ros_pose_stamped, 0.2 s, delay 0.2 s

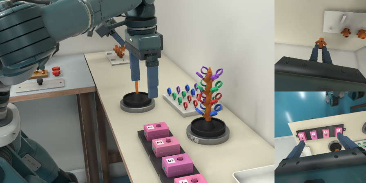R 315 -362 227, 0 0 -100, 0 100 0, 110. L 503 502 109, 59 -15 -79, 27 96 2, 14. Base. Camera 73 -1092 515, 27 89 -37, 95 -31 -5
right_pose: {position: {x: 0.3152, y: -0.3622, z: 0.2266}, orientation: {x: 0.000, y: -1.000, z: 0.000, w: 0.000}}
right_gripper: {position: 0.1100}
left_pose: {position: {x: 0.5031, y: 0.5016, z: 0.1092}, orientation: {x: 0.132, y: 0.937, z: -0.035, w: 0.322}}
left_gripper: {position: 0.0142}
base: {forward: 0.0000, left: 0.0000, turn_left: 0.000}

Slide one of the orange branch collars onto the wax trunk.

right_pose: {position: {x: 0.3151, y: -0.3623, z: 0.2266}, orientation: {x: 0.001, y: -1.000, z: 0.000, w: 0.000}}
left_pose: {position: {x: 0.4877, y: 0.4132, z: 0.1536}, orientation: {x: 0.260, y: 0.922, z: -0.063, w: 0.282}}
left_gripper: {position: 0.0083}
base: {forward: -0.0001, left: 0.0000, turn_left: 0.000}
